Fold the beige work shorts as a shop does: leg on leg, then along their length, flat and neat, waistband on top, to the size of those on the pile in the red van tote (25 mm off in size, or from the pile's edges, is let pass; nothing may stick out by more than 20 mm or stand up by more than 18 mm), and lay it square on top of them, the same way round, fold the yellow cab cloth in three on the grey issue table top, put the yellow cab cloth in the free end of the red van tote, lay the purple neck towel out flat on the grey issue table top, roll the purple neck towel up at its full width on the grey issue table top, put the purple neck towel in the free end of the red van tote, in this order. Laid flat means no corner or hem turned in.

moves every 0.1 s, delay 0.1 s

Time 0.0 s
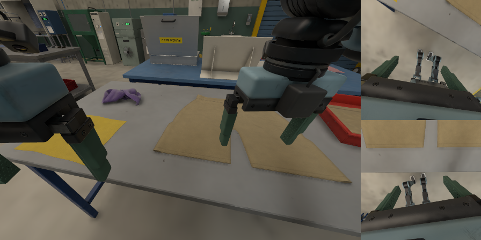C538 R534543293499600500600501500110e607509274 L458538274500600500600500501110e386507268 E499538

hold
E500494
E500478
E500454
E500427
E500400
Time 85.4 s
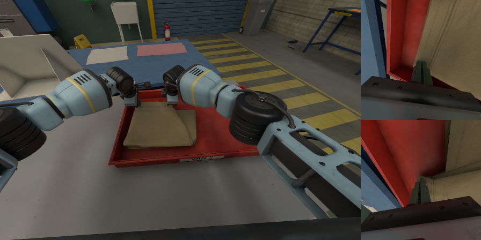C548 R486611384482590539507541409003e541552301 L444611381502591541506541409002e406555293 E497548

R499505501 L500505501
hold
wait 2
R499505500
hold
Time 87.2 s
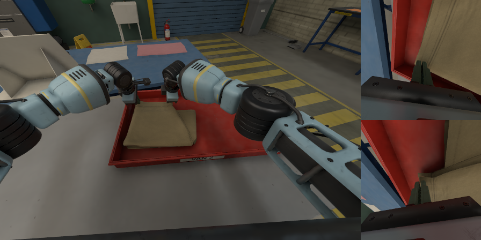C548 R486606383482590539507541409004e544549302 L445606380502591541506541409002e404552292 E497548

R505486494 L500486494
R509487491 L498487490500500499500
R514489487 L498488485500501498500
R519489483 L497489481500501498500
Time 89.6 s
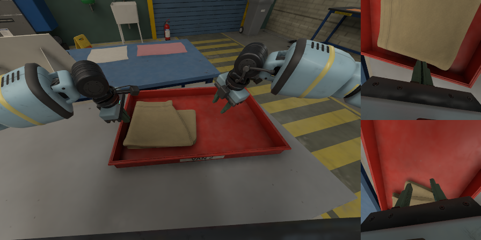C548 R541589350486597521548525416046e608536289 L445595338507597523507522403002e382547279 E497548

R515496477496488496500 L503504482494500501500e500498500
R512496477497486496500 L502506482494500501500e500498500
R510496477497485496500 L503506483494500501500
R510497476497486496500 L502507485494500501500
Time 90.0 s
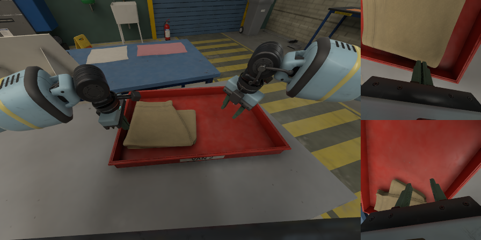C548 R548587340489598514564518425046e614534285 L446597330505599514507514401002e381547278 E497548

R509496477497486496500 L502508486494500501500
R508496477497485496500 L502509488494500501500
R507496478497485497500 L502508491494500501500
R506496478497485497500 L501508495494500500500
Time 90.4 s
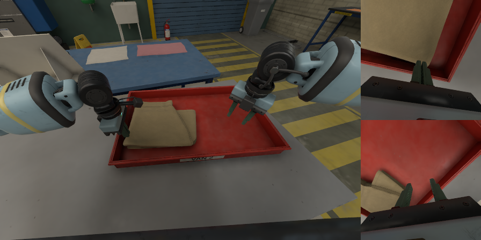C548 R552585330493599508580511441046e619534281 L447600324503600506507505400002e382549279 E497548

R506496480497486496500 L500510498
R505497481497486496500 L499511499
R505497482497485496500e502495497 L499512499
R504497484498485497500e503493496 L500512500
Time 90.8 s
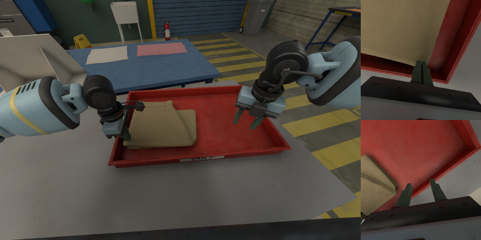C548 R554584321496600503591504459046e621533278 L447604322504600500507500400002e383551279 E497548

R503498486499485498500e503497496 L500512501
R503499487499486499500 L500512500
R502498488499486499500 L500510500
R501497490499485499500 L500509500
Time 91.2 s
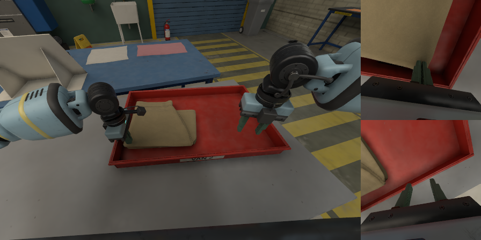C548 R555583315500600501598501480046e623532276 L447610322503600500507500400002e383553279 E497548

R500498491500485500500
R500499491500485500500 L500504500
R500499492500486500500
R499499493499486500500
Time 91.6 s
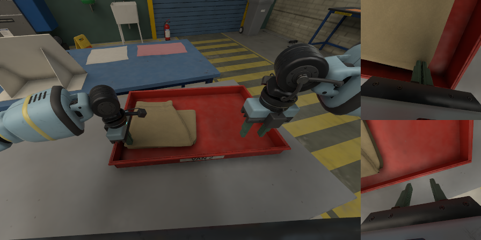C548 R556582310500600500600500503046e624532275 L447611323503600501507500400002e383554279 E497548

R500500493499486500500
R500500494500487500500
R500500495500488500500
R500500496500489500500
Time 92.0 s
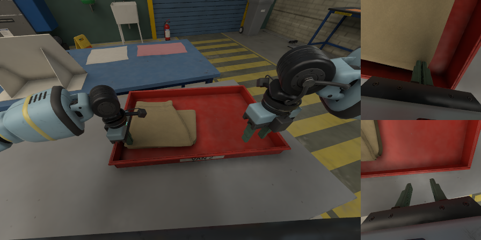C548 R556582307500600500597500523046e625533274 L447611323503600501507500400002e383554279 E497548

R500501498500493500500e501496499
hold
hold
hold
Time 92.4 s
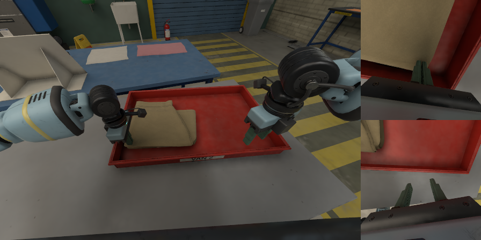C548 R556582306500600500594500533046e625532274 L447611322503600501507500400002e383554279 E497548

L500496500
L499489500
L499482500
L500476500
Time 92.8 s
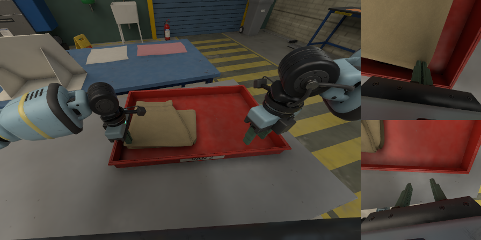C548 R556582306500600500594500533046e625531273 L447608322503600500507500400002e383553279 E497548

L501474500e500485502
L500475500
L500479500
R500500500 L500484500
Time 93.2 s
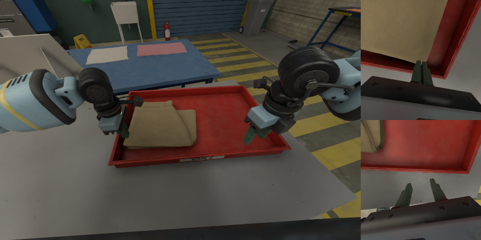C548 R556582306500600500594500533046e625532273 L447598322504600501507500400002e382548279 E497548

L500490500
hold
hold
hold
L499499501499497501540
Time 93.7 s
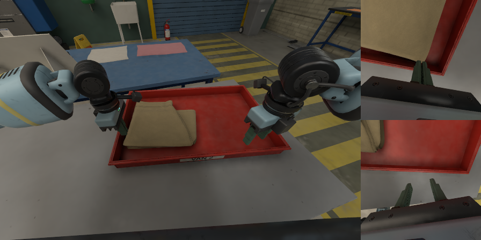C548 R556582306500600500594500533046e625532273 L447594322504600501507500400002e382546280 E497548

L499497502499494501540
L499496502500492500538
L499495502500491500500
L499494502500490501500
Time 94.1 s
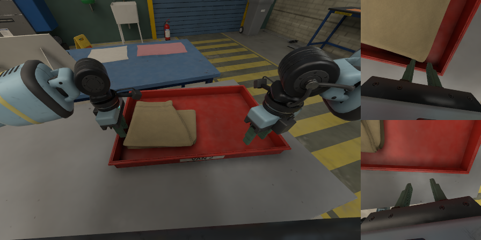C548 R556582306500600500594500533046e625531273 L447593323503600500514500401036e383545280 E497548

L499493502500489501500
L498493503500488500500
L498493503500487500500
L498493503500486501500
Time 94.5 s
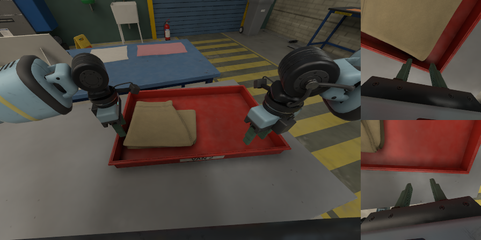C548 R556582306500600500594500533046e625531273 L446590324502600500530500405045e383544280 E497548

L498493503500486501500
L498493502499485501500e501493501
L498494502499485501500
L498495502500484501500
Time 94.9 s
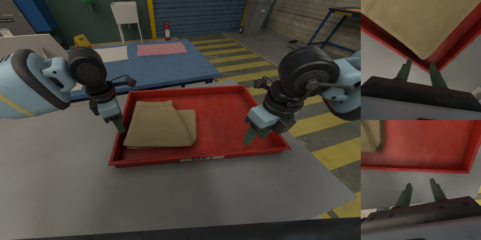C548 R556582306500600500594500533046e625532273 L445587325501600500550500413045e384542281 E497548

L498496502500483500500
L498496501500483500500
L497496501500482500500
L496497501500482500500
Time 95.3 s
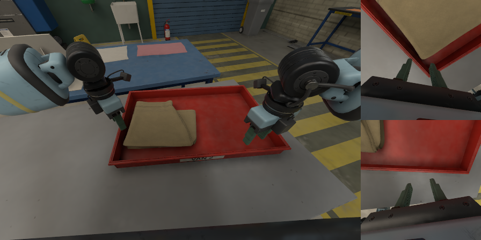C548 R556582306500600500594500533046e625532273 L445585326500600500570500428045e384541281 E497548

L495497500500482500500
L495498499500482500500
L494497499500482500500
L493498499500482500500e495496496
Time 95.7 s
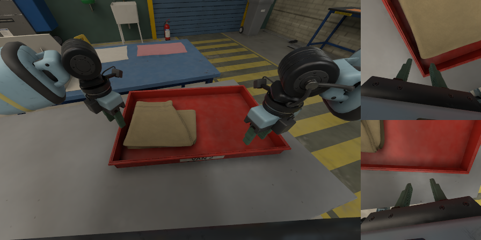C548 R556582306500600500594500533046e625532273 L443584326500600500586500450045e383541280 E497548

L493498499500482500500
L493498498500482500500
L493497498500482500500
L492498498500483500500
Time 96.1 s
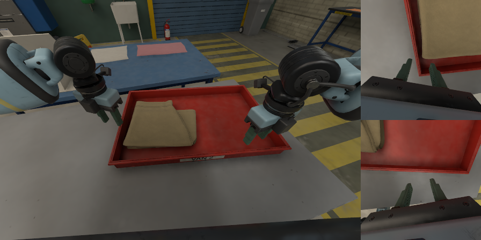C548 R556582306500600500594500533046e625531273 L440583325500600500597500475045e381540278 E497548

L492499497500484500500
L492499497500484500500
L492499497500485500500
L492499497500486500500
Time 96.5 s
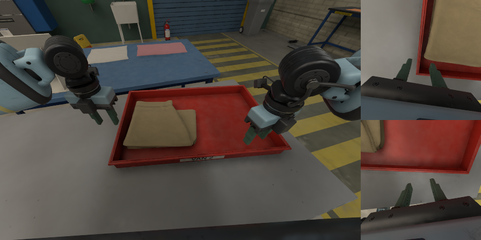C548 R556582306500600500594500533046e625531273 L436582324500600500600500500045e378540276 E497548

L493499497500486500500
L493499497500487500500
L493500497500488500500e496496495
L494500497500489500500
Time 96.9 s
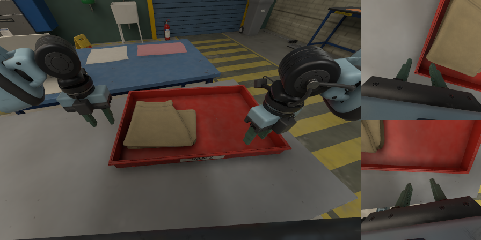C548 R556582306500600500594500533046e625531273 L433582323500600500598500520045e376540274 E497548

L494499497500490499500
L495501497499492500500
L496500498500493500500
L498500499
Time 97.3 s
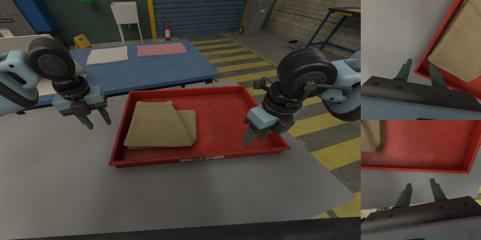C548 R556583306500600500594500533046e625532274 L431583322500600500594500535045e374540272 E497548

hold
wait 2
B500501500
B499502500
B498503500
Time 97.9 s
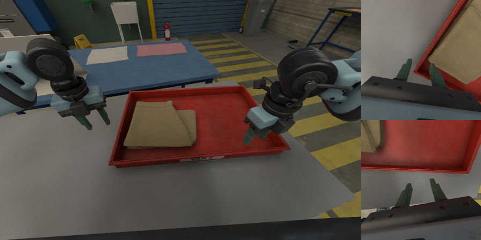C548 R556583306500600500594500533046e625532274 L430583321500600500593500538045e374540271 E497548

B498504500
B498505499
B497507499
B496508499
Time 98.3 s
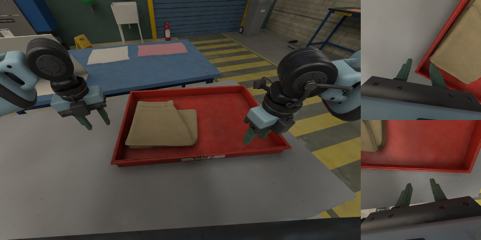C548 R556582306500600500594500533046e625532274 L430582321500600500593500538045e374540272 E497548

B496509499
B495510499
B495512499
B494513499
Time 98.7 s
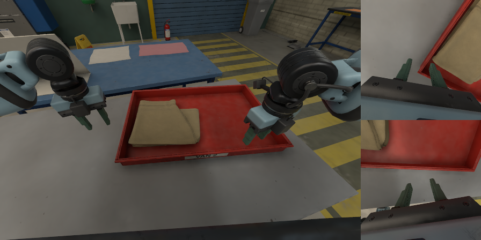C548 R556583306500600500594500533046e625532274 L430583321500600500593500538045e374540272 E497548

B494514499
B493515499
B493516498
B492517498
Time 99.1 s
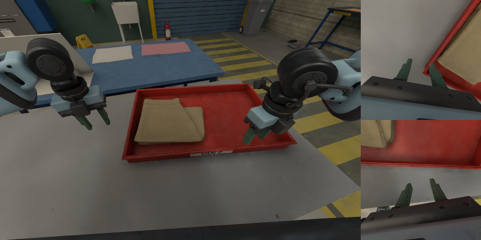C548 R556583306500600500594500533046e625532274 L430583321500600500593500538045e374540271 E497548

B492519498
B491520498
B490521498
B490522498
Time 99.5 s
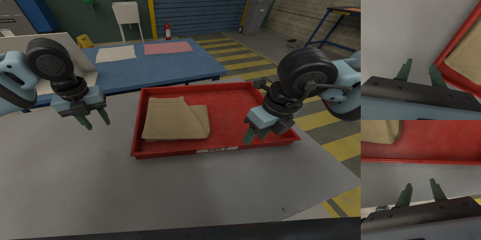C548 R556583306500600500594500533046e625532274 L430583321500600500593500538045e374540271 E497548

B490523498
B489524498
B489525498
B488526498
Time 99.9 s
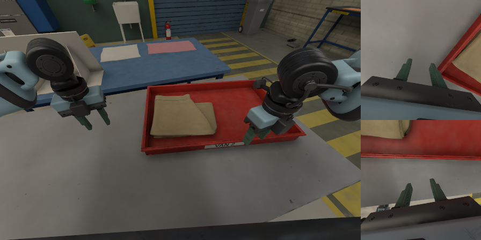C548 R556583306500600500594500533046e625532273 L430583321500600500593500538045e374540271 E497548

B488526497
B487527497
B487529497
B487530498
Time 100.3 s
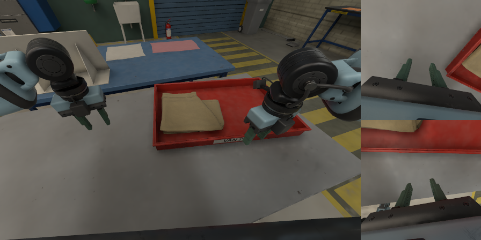C548 R556583306500600500594500533046e625532273 L430583321500600500593500538045e374540271 E497548

B486531497
B486531497
B485532497
B485533497
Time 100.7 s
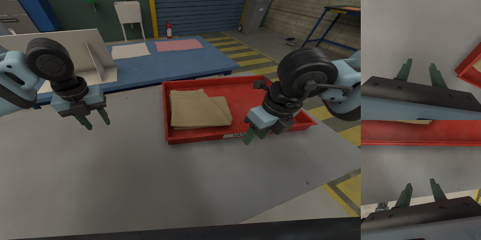C548 R556583306500600500594500533046e625532274 L430583321500600500593500538045e374540271 E497548

B485534497
B485535497
B484535497
B483536496
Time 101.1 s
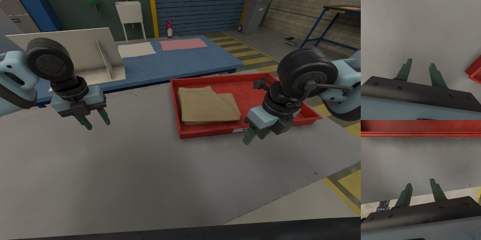C548 R556583306500600500594500533046e625532273 L430583321500600500593500538045e374540271 E497548

B483536496
B483537496
B483538497
B483539497
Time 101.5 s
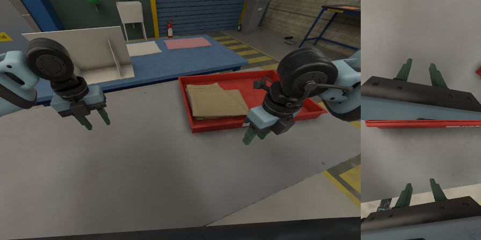C548 R556583306500600500594500533046e625532274 L430582321500600500593500538045e374540272 E497548

B483539496
B482539496
B482539496
B482540497
